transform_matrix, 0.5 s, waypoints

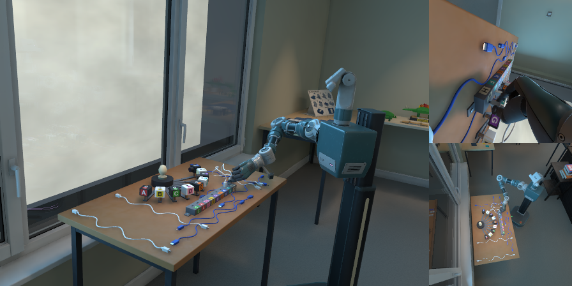R 463 -243 56, 73 -44 -53, 49 87 -5, 0, tips 19 35 124, 16 56 125, 7 45 63, -10 43 56, -22 42 51. Base. Camera 1023 1411 714, -26 -93 -26, -97 25 7
matrix: -0.479 0.494 0.726 0.463 0.226 0.868 -0.441 -0.243 -0.848 -0.047 -0.528 0.056; gripper: 0.000; thumb: 0.019 0.035 0.124; index: 0.016 0.056 0.125; middle: 0.007 0.045 0.063; ring: -0.010 0.043 0.056; little: -0.022 0.042 0.051
base: 0.000 0.000 0.000

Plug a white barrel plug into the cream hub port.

matrix: -0.638 0.486 0.597 0.462 0.319 0.873 -0.369 -0.245 -0.701 -0.045 -0.712 0.050; thumb: 0.021 0.063 0.111; index: 0.022 0.028 0.110; little: -0.021 0.042 0.051
